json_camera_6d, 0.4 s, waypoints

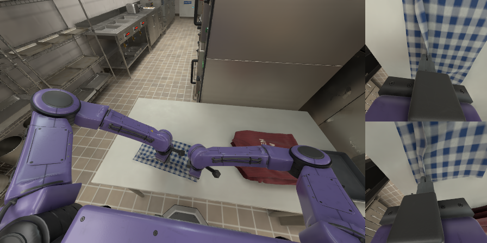R 66 268 634, 0 64 77, 34 -72 60, 2. L -88 214 679, 0 65 76, 43 -69 58, 2. Base. Head 8 50. Camera 691, 0 -64 -77
{"right": {"position": [0.066, 0.268, 0.634], "rotation": [-0.940, -0.263, 0.218, 0.342, -0.721, 0.603], "gripper": 0.002}, "left": {"position": [-0.088, 0.214, 0.679], "rotation": [-0.901, -0.332, 0.281, 0.435, -0.688, 0.581], "gripper": 0.002}, "base": [0.000, 0.000, 0.000], "head": [0.139, 0.871]}

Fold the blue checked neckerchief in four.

{"right": {"position": [0.068, 0.247, 0.610], "rotation": [-0.940, -0.263, 0.219, 0.342, -0.721, 0.603], "gripper": 0.005}, "left": {"position": [-0.087, 0.193, 0.654], "rotation": [-0.878, -0.365, 0.309, 0.478, -0.671, 0.567], "gripper": 0.004}, "base": [0.000, 0.000, 0.000], "head": [0.139, 0.871]}
